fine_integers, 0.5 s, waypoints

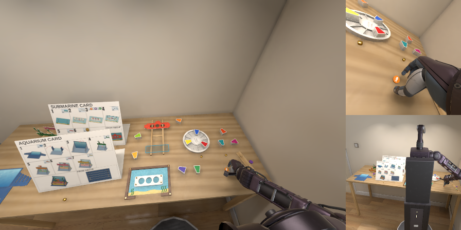R 338 -387 34, 8 9 -99, 85 -52 2, 21, tips 13 16 105, 13 63 105, 6 37 62, -9 34 55, -18 33 50. Base. Camera 129 -20 764, 68 -14 -71, -21 -98 0
33838,-38689,3414,-27024,-15133,-1685,2139,1264,1580,10459,1258,6273,10531,569,3686,6245,-870,3413,5523,-1825,3317,5033,0,0,0

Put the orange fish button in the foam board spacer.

33647,-38601,3595,-27049,-15921,-13,2135,1279,1521,10460,1262,6336,10532,569,3688,6257,-875,3412,5524,-1788,3314,5079,5,1,-1
